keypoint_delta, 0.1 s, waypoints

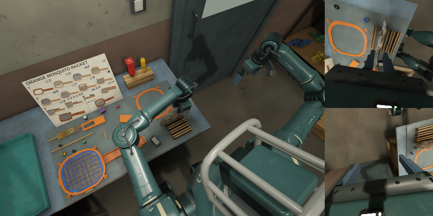R 418 664 511, 0 100 0, -87 0 -48, 110. L 105 791 405, -2 100 3, 48 3 -88, 24. Base. Camera 989, 3 89 46, 100 -3 0

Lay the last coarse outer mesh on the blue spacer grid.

R499500499 L501509498498501504498499504 B500500500
